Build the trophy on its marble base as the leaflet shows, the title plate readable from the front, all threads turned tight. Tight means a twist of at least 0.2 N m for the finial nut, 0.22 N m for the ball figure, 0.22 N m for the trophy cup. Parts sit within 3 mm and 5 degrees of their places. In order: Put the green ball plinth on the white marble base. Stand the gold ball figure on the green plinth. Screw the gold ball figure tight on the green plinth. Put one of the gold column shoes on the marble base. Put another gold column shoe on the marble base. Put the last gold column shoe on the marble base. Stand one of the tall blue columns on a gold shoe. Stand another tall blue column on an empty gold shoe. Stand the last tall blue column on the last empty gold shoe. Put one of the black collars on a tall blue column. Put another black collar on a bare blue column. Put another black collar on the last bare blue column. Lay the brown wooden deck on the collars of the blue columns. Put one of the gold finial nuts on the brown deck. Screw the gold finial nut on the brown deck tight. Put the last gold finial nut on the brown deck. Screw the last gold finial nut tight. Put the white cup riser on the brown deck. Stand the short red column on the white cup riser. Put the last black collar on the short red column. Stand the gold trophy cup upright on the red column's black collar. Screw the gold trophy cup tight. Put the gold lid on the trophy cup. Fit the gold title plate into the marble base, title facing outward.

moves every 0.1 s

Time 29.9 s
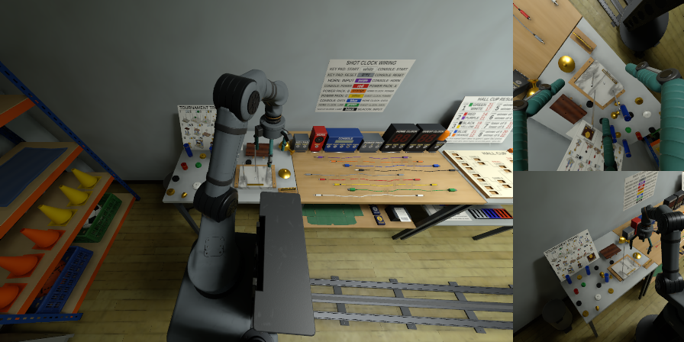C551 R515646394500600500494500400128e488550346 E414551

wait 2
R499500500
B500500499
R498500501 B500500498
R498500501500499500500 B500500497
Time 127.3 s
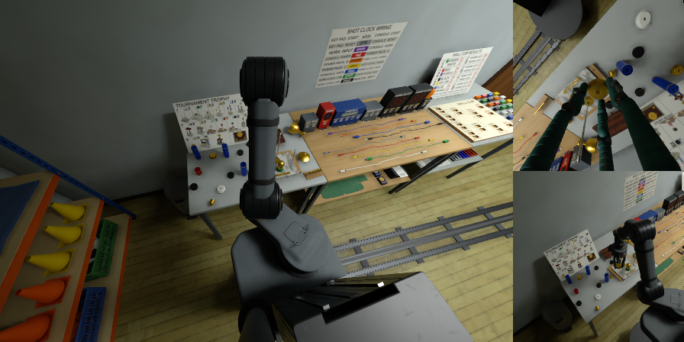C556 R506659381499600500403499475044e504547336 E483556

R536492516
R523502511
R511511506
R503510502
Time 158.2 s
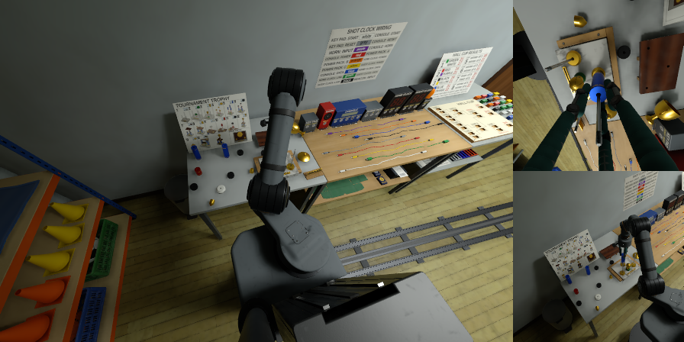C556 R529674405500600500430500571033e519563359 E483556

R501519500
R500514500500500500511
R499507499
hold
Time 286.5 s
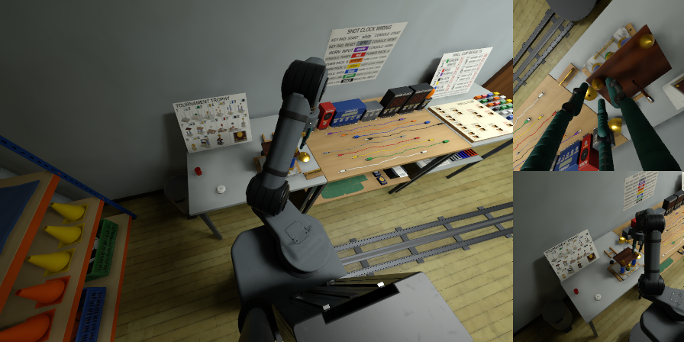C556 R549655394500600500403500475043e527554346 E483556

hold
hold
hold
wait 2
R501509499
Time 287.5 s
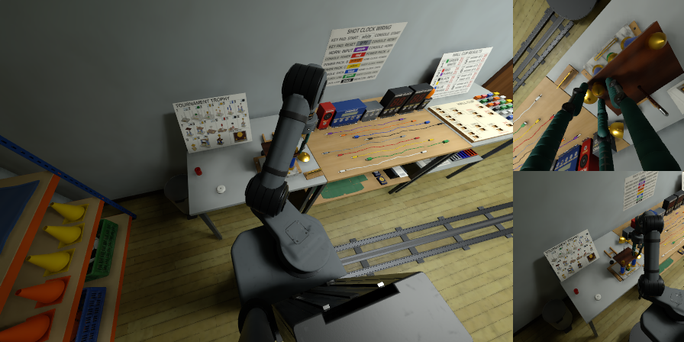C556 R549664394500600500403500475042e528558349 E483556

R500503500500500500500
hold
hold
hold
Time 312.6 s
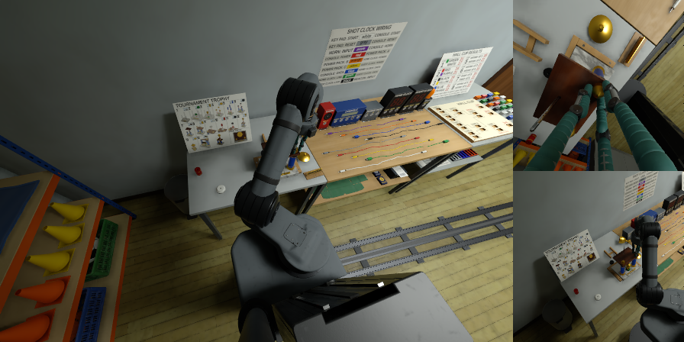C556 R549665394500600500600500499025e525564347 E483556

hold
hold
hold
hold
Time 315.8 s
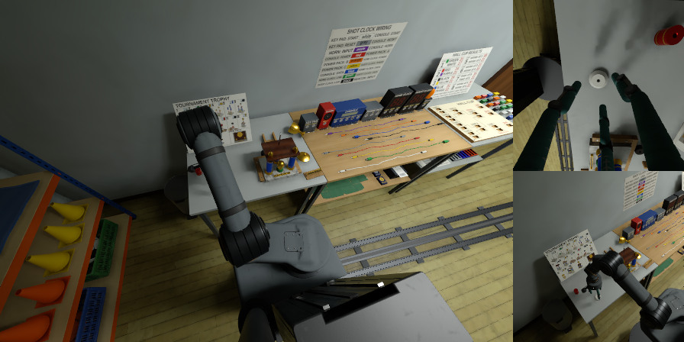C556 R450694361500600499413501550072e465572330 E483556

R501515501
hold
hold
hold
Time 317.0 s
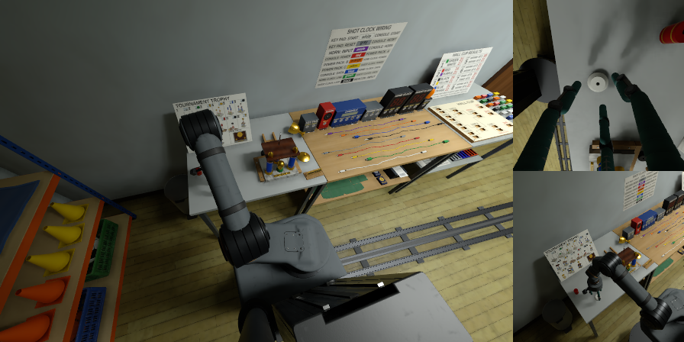C556 R450698361500600500414500551072e464575332 E483556

hold
R499511500
R499521500
R499522499
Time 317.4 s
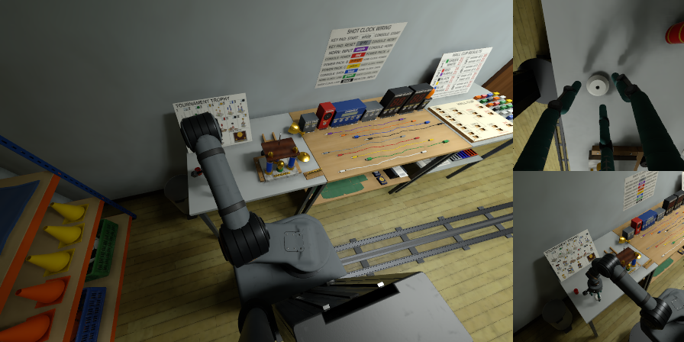C556 R450704361500600500414500551071e463579333 E483556

R500517499
R500512499
R500507500
R500503500
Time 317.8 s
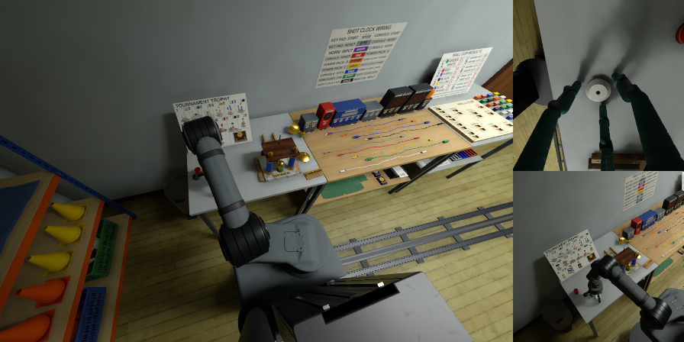C556 R450709361500600500414500551072e462583335 E483556

hold
R500500500
R500500500500500500475
hold
hold
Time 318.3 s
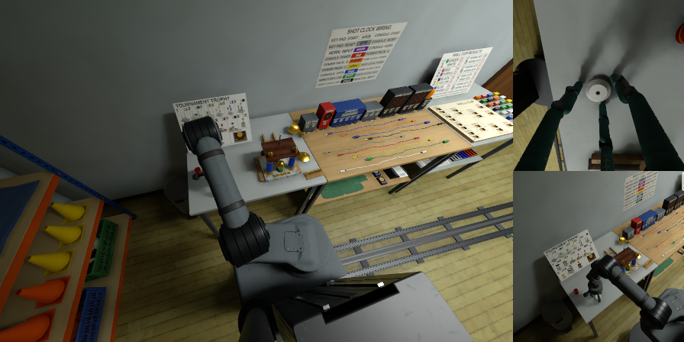C556 R450709361500600500414500551062e462583335 E483556

hold
hold
hold
hold
hold
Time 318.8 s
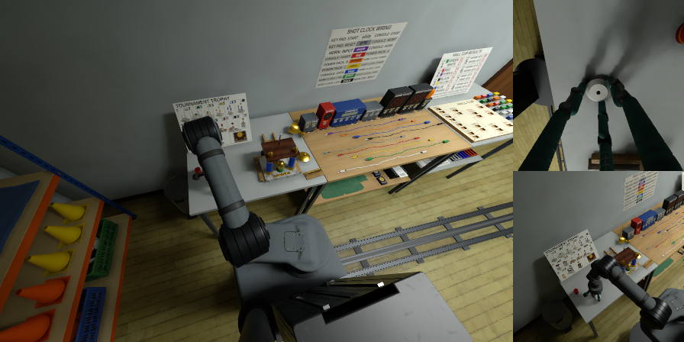C556 R450709361500600500414500551049e462583335 E483556

R500486500
R501471500
R504458501
R509452505
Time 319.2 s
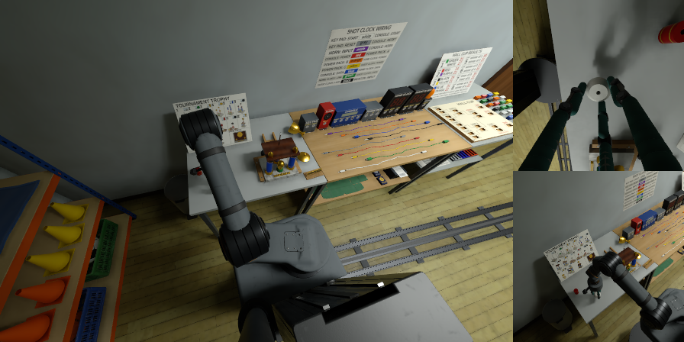C556 R451695362499600501414499551049e465575332 E483556

R521456512
R533464518
R540469522
R541471523e528485504
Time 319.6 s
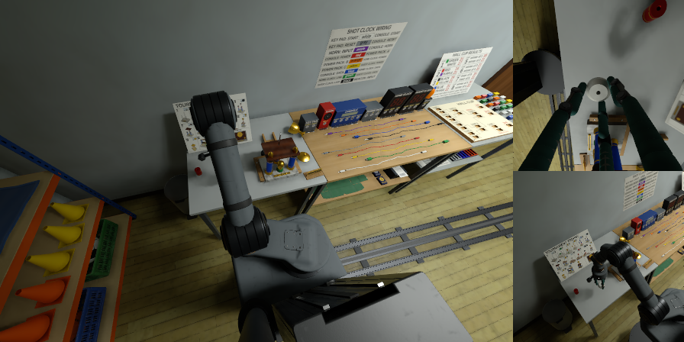C556 R465679369499600500414499551049e475563331 E483556

R541472523500500499500
R541471523
R541471523
R541472523
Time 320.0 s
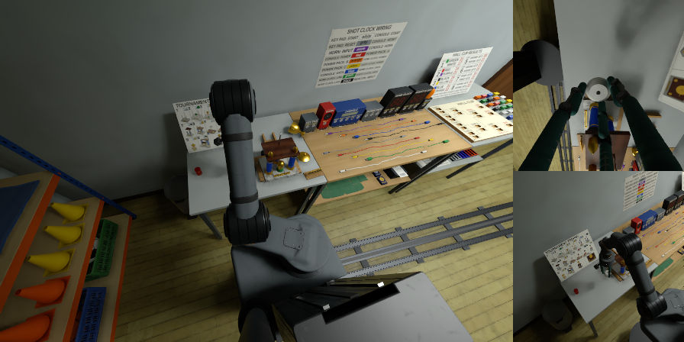C556 R482666379500600501414499551049e487557332 E483556

R541472523
R541472523
R540472523
R541472523
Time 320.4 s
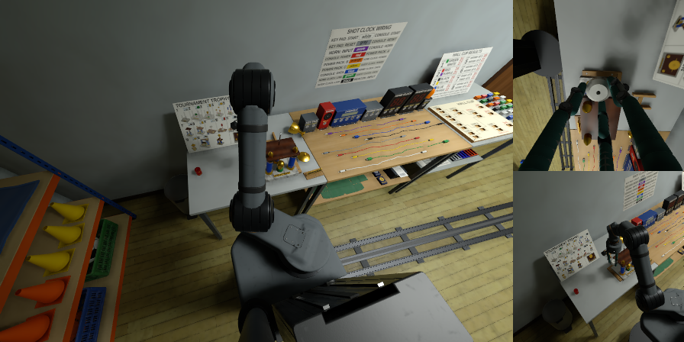C556 R500654389500600500414500551049e497553336 E483556

R541472523
R541471523
R540472523
R539474522
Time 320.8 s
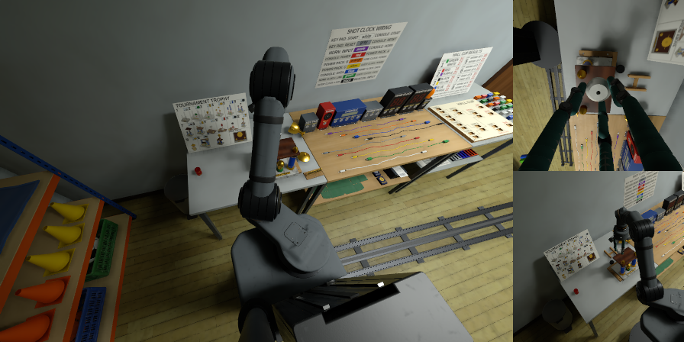C556 R518641399500600500414500551049e508552342 E483556

R535481520
R529492517
R518507511
R508517505
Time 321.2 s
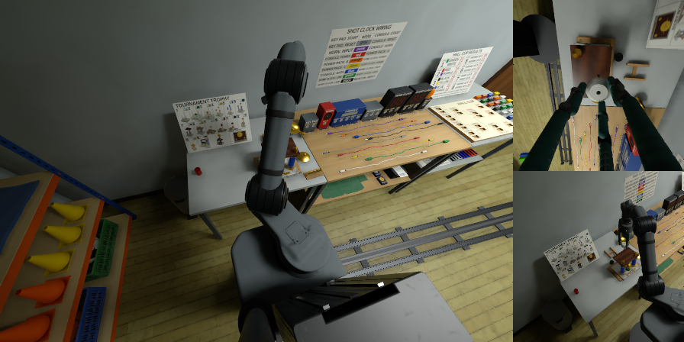C556 R528640405500600500414500551049e516554348 E483556

R502513502
hold
hold
hold
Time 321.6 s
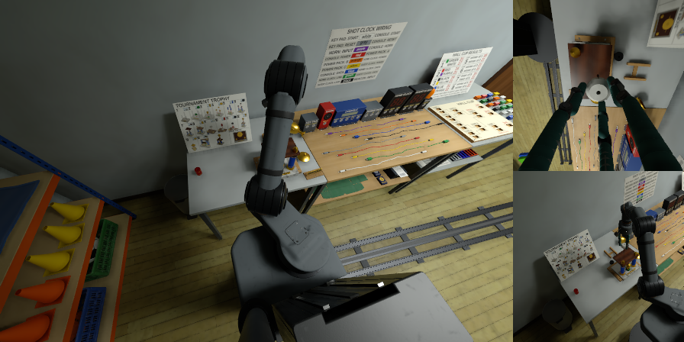C556 R529642405500600500414500551049e516555349 E483556

hold
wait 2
R500502499
R499503499
R499504500
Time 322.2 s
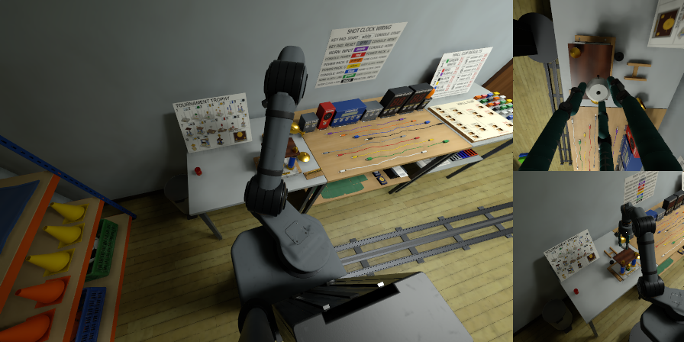C556 R529643405500600500414500551049e516555349 E483556

R500504500
R500505500
R500505500500499500500
hold
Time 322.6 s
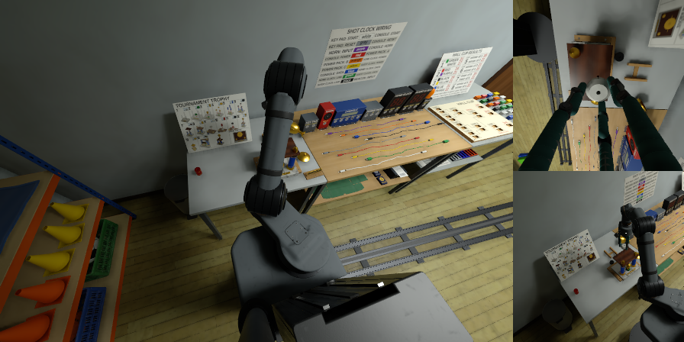C556 R529645405500600500414500550049e516556349 E483556

R499502500
hold
hold
R499511500
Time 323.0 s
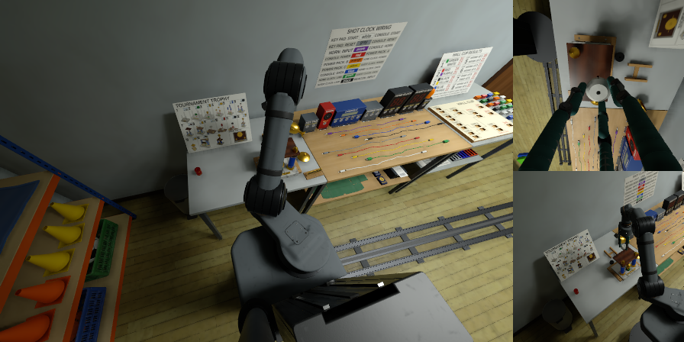C556 R528645405500600500413500550049e516556349 E483556

R499522500e498510504
R499529499
R499530499
R499528500
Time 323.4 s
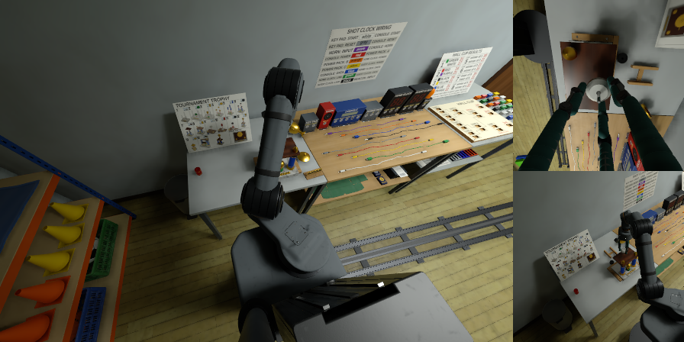C556 R529657405500600500413500550050e516560352 E483556

R499525500
R499518499
R499513499500501500513
R499508500
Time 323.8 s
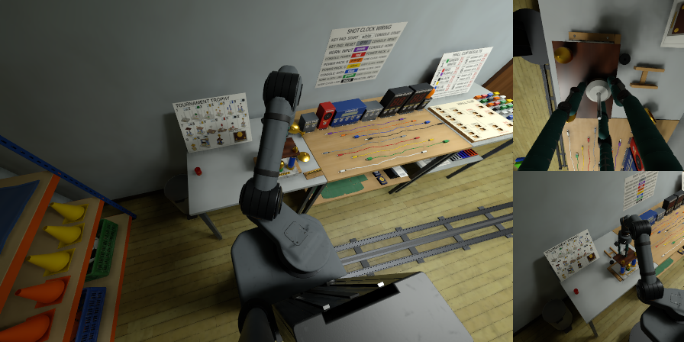C556 R528665405500600500414500551055e516563354 E483556

hold
hold
hold
hold
R499487500
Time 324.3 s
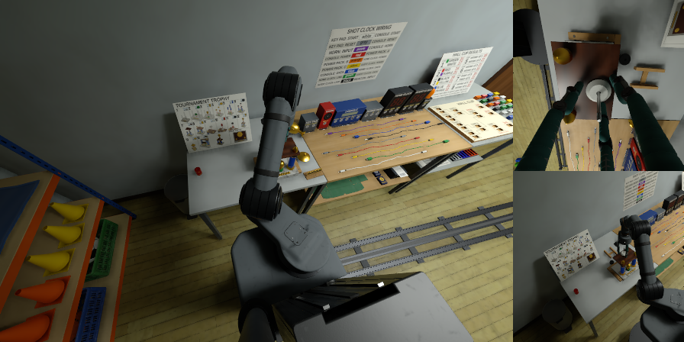C556 R528665405500600500414500551063e516564354 E483556

R496475500500499500491
R484478502
R470490505500500500500
R456502508
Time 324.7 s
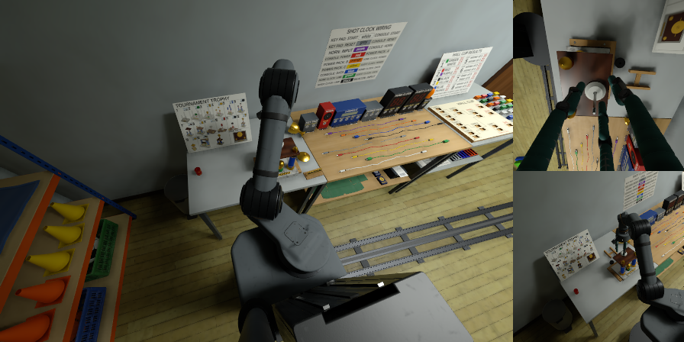C556 R521657406500600500413499550053e512561353 E483556

R449509509
R447512509
R447512510
R447512510
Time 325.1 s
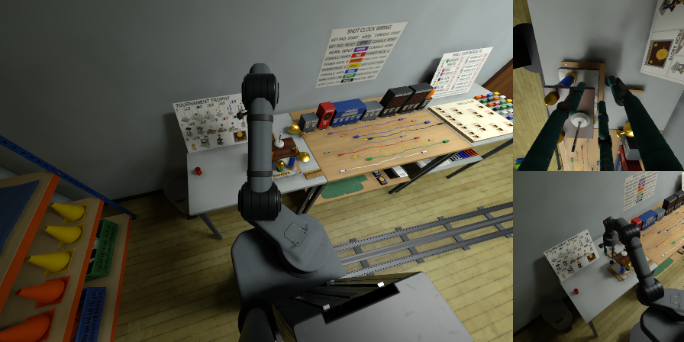C556 R499661410500600500414501550054e500566356 E483556

R446511510
R446511509
R447512508
R448512504e470524504
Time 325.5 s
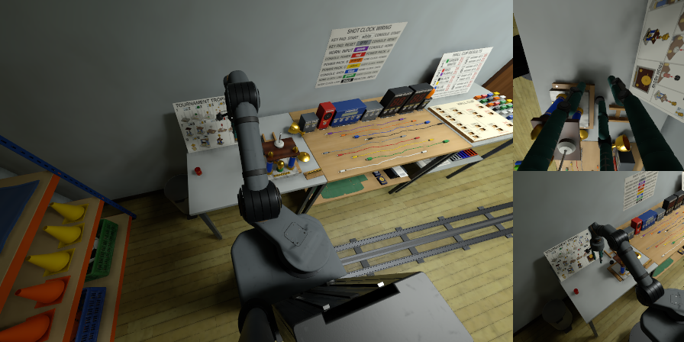C556 R476666414501600499414501550054e488574360 E483556

R448512499e470521499
R449512488
R452512480
R453512476
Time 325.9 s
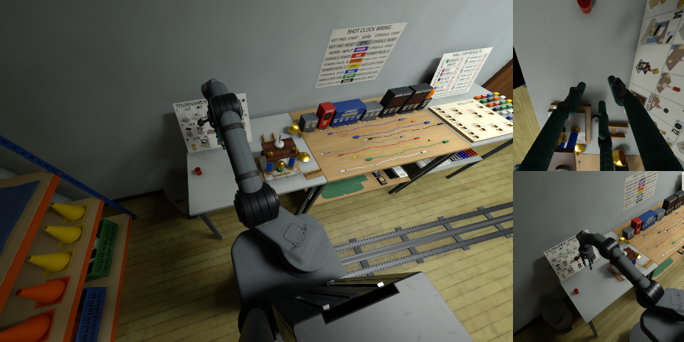C556 R454672410501600500413501550054e475581357 E483556

R453512475
R452513475
R452513475
R453512475
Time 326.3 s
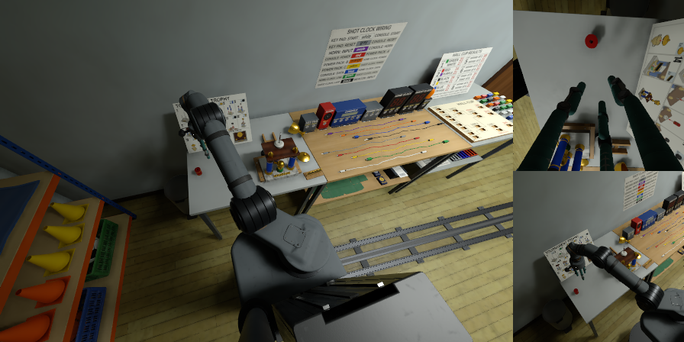C556 R433678399501600500414500550054e462585351 E483556

R454513475
R460519479
R468525483
R481527491
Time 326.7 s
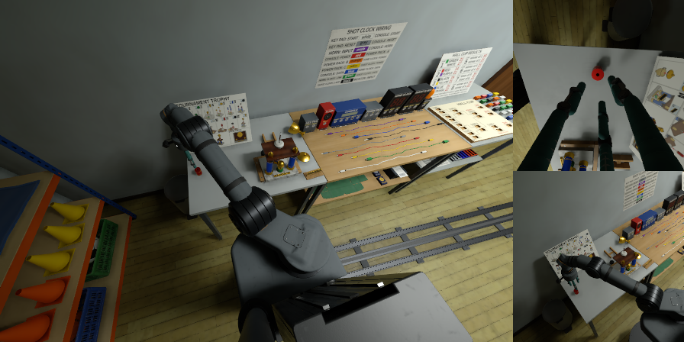C556 R416686389501600500414501550054e451594346 E483556

R493524497
R500515501
hold
hold
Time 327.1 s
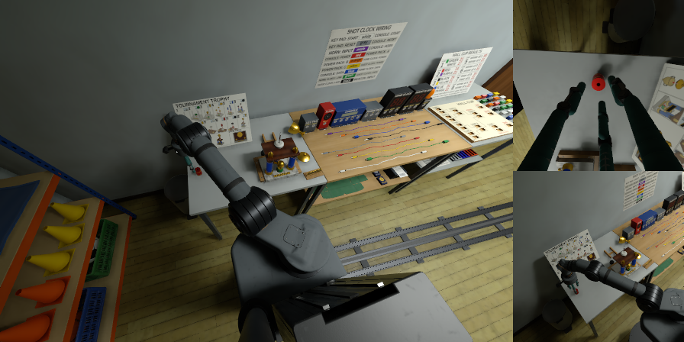C556 R414693388500600500414500550054e450599346 E483556

hold
hold
hold
hold
R500512500
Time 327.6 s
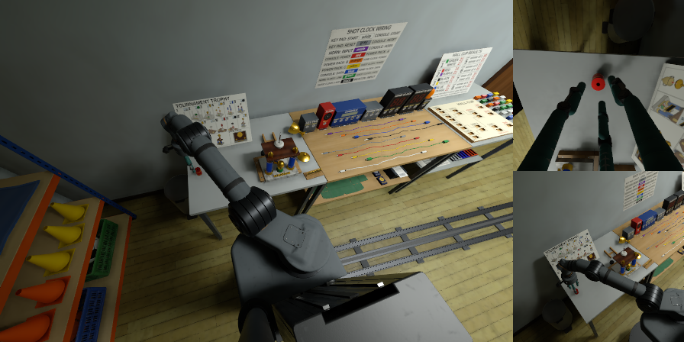C556 R414693389500600500413500550054e450598347 E483556

R500524500
R500527500
R500523501
R500515500
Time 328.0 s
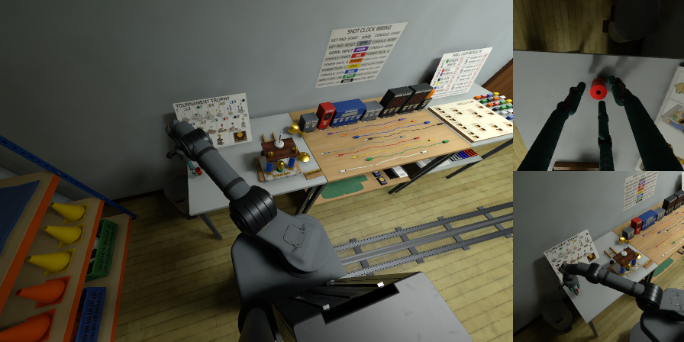C556 R414704388501600500413500550054e450606348 E483556

R500509500
hold
hold
hold
R500500500500500500475
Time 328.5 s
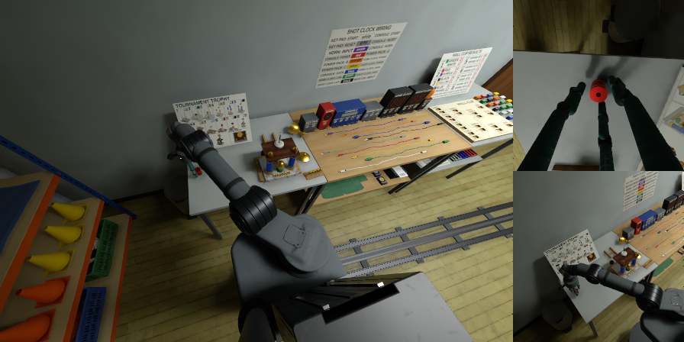C556 R414705389500600500413500550054e449607348 E483556

hold
hold
hold
hold
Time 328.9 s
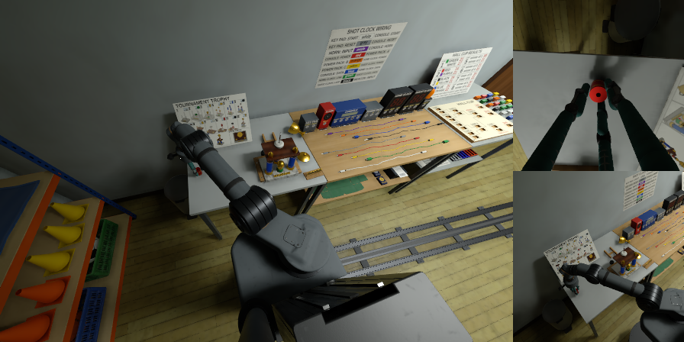C556 R414705389500600500413500550033e450608348 E483556

hold
hold
hold
R500487500
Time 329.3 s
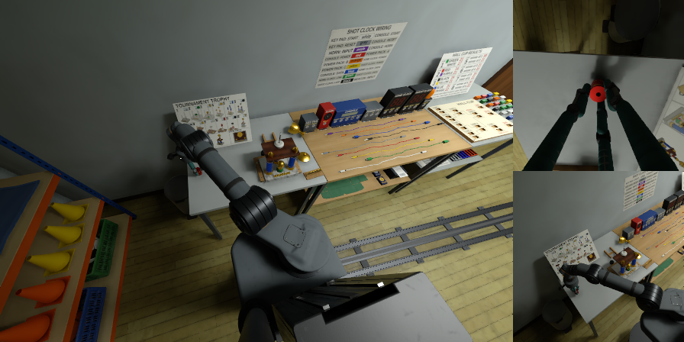C556 R414705388500600500413500550032e450608348 E483556

R501472500e501480495
R504459500
R510454500
R524459503
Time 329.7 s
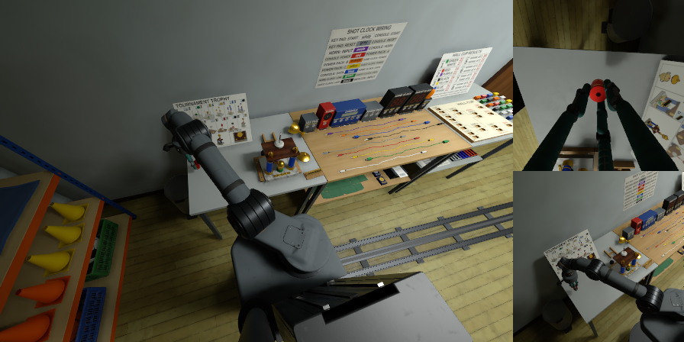C556 R417687389499600501413499550032e451595345 E483556

R538469505
R546475506
R549477507
R549478507
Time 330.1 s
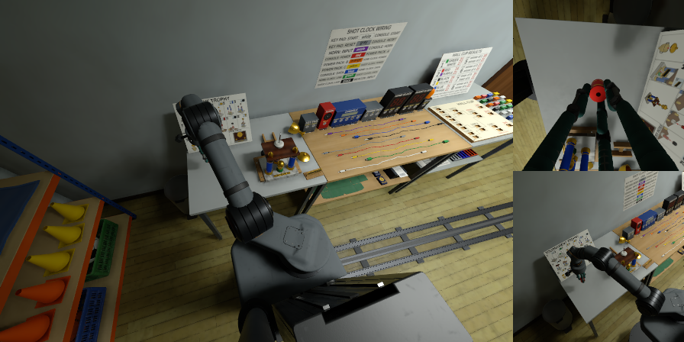C556 R436676392499600501413499550032e462579345 E483556

R549479507
R549479507
R549479507
R549478507
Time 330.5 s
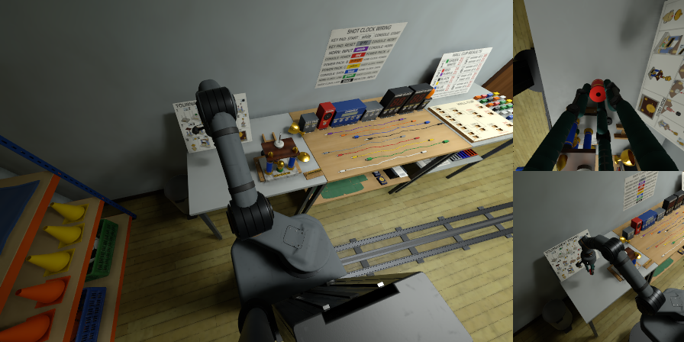C556 R457666395499600501413499550032e474568344 E483556

R549478507e527486500
R549479507
R548479507
R548479508
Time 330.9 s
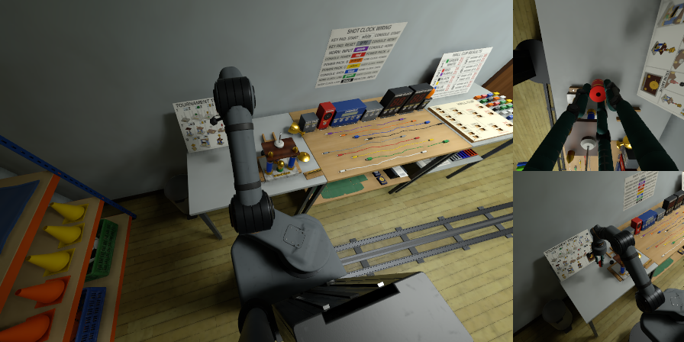C556 R478657398500600501413499550032e486561344 E483556

R548479508
R548478507
R548478507
R548479507
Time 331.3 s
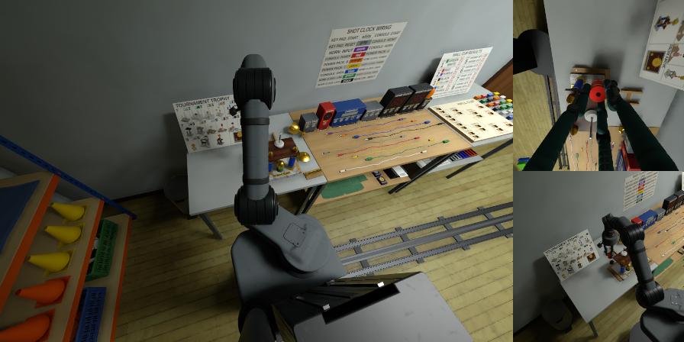C556 R499647401500600501413499550032e498556344 E483556

R548479507
R547479507
R546479507
R543482506
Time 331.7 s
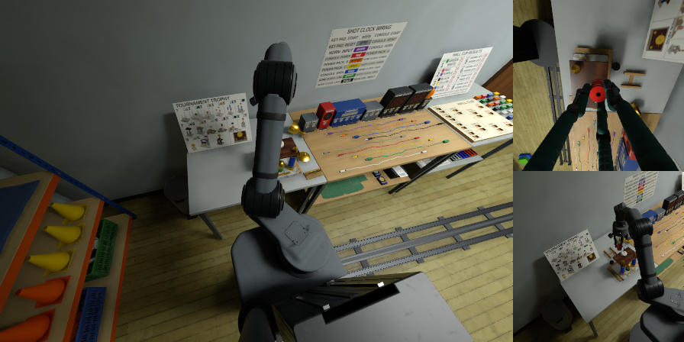C556 R519638404500600500413500550032e510554346 E483556

R537487505
R524499504
R512510502
R504510501
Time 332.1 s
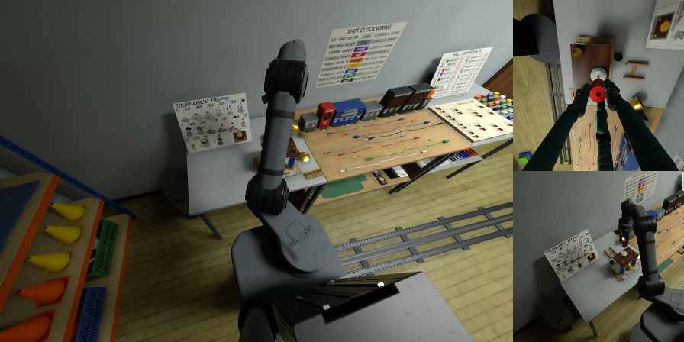C556 R529638405499600500413500550032e516554348 E483556

hold
hold
hold
hold
hold
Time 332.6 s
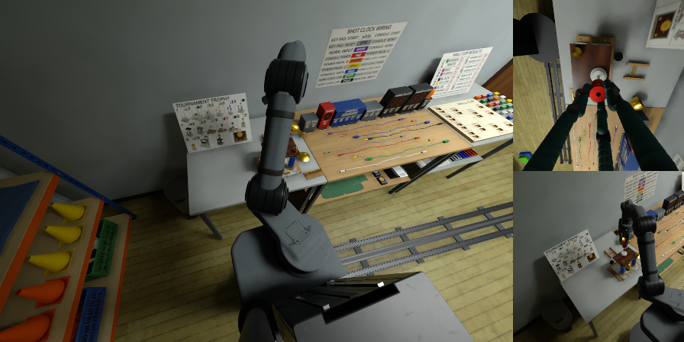C556 R529639405500600500413500550032e516554348 E483556

hold
R500501500
R500503500
R500504500
R500504500
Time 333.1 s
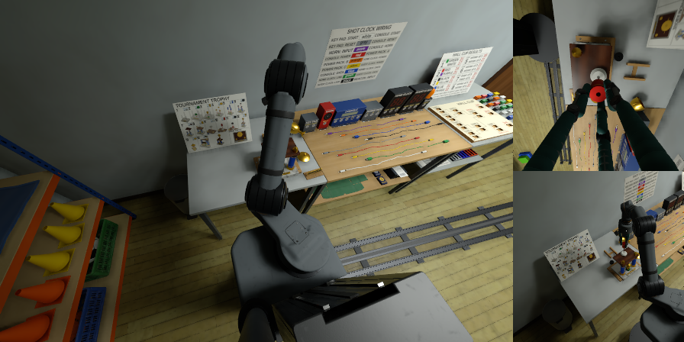C556 R529640405500600500413500550032e516554349 E483556

R500505500
R500505500
R500504500
hold
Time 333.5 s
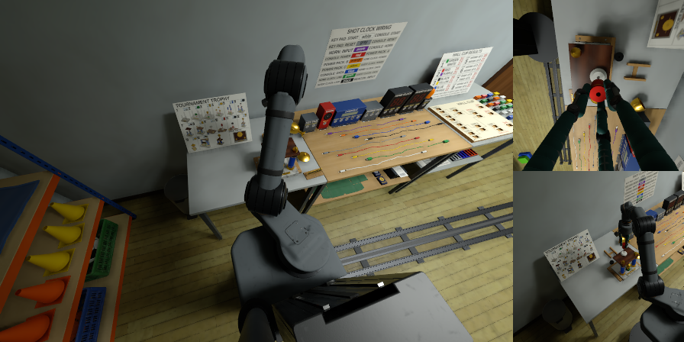C556 R529642405500600500413500550032e516555349 E483556

hold
hold
R499512500
R499524500
R499529500e497512505
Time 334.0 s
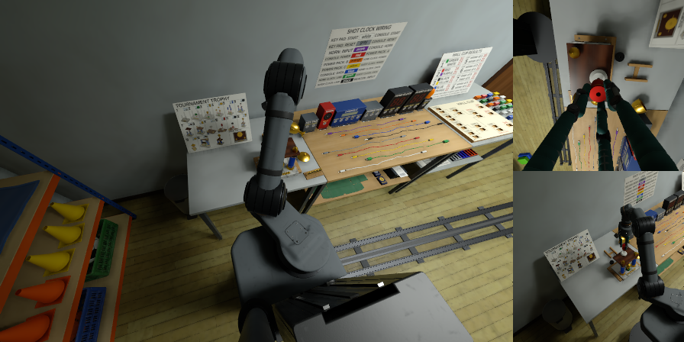C556 R528647405500600500414500550032e516556350 E483556

R499527500
R499522499
R499515499500500500513
R499508499
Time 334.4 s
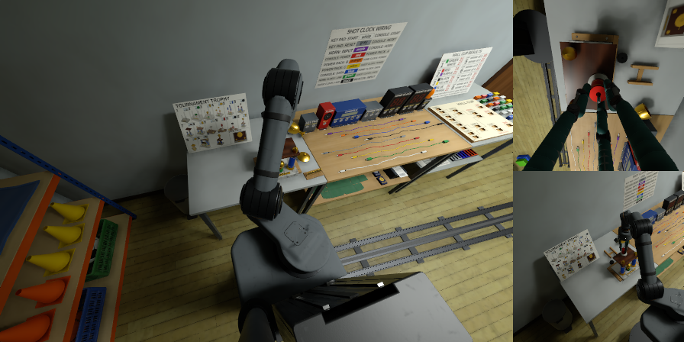C556 R528657405500600500414500550033e516561352 E483556

hold
hold
hold
hold
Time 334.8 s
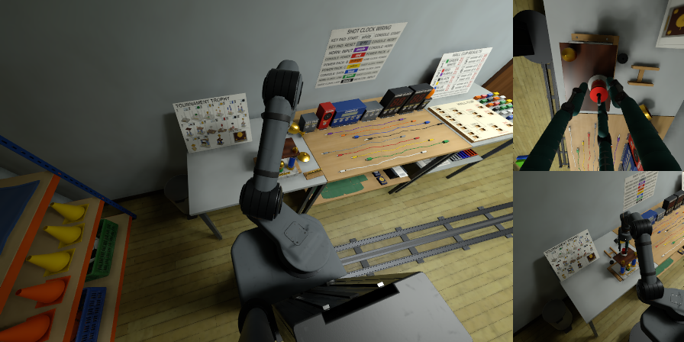C556 R528657405500600500414500550045e516561352 E483556

R500487501
R500475501500501500522
R497473504500504500500
R493479510500509500500
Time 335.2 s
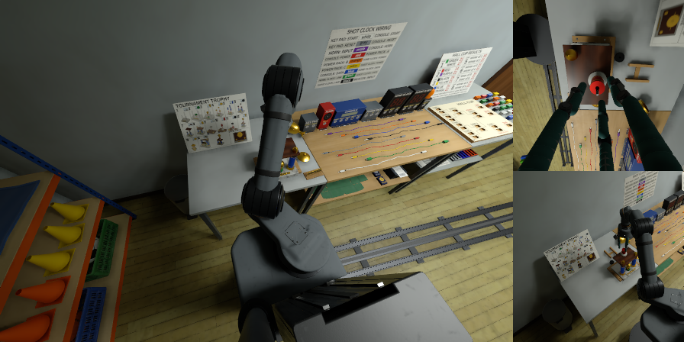C556 R527648407500600500416500554054e515558351 E483556

R485495521500518500500
R479511529500526500500
R474521534500531500500
R473523536500533500500
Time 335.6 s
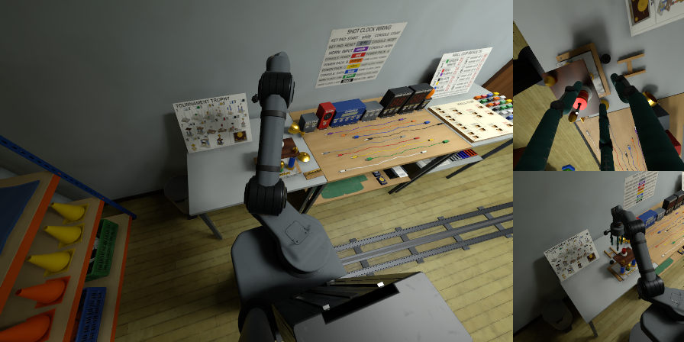C556 R518652419501600499444501583067e513566360 E483556

R475526534501531501500
R478530530501527501500
R486539519501518500500
R494547509502508500500
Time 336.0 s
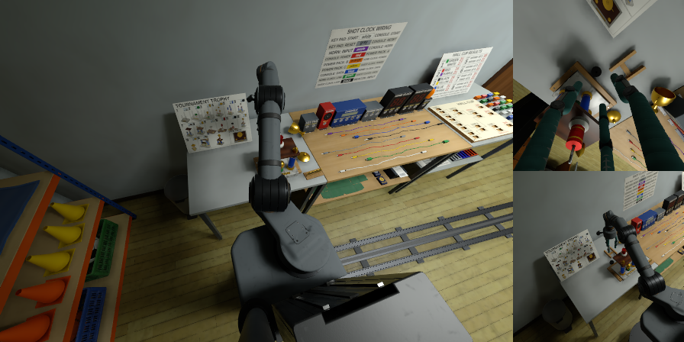C556 R510667429501600498474502597067e510582372 E483556

R498550503
R500551501e497530503
R500552501
R500550501
